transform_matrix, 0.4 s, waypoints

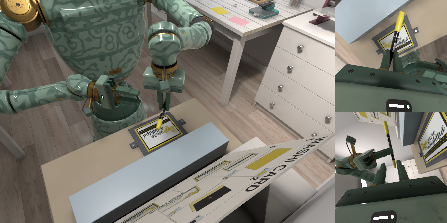R 457 -36 141, 72 70 0, -1 0 -100, 30. L 538 22 143, 6 -5 -100, -69 -73 -1, 10. Base. Camera 945 -219 616, -58 36 -73, 53 85 0
right matrix: 0.698 -0.006 0.716 0.457 -0.716 0.003 0.698 -0.036 -0.006 -1.000 -0.003 0.141; gripper: 0.030
left matrix: 0.722 -0.688 0.065 0.538 -0.687 -0.725 -0.046 0.022 0.079 -0.011 -0.997 0.143; gripper: 0.010
base: 0.000 0.000 0.000

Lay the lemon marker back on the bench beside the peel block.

right matrix: 0.699 -0.005 0.715 0.456 -0.715 0.003 0.699 -0.063 -0.005 -1.000 -0.001 0.141
left matrix: 0.888 -0.454 0.074 0.577 -0.453 -0.891 -0.028 0.095 0.078 -0.008 -0.997 0.126; gripper: 0.000
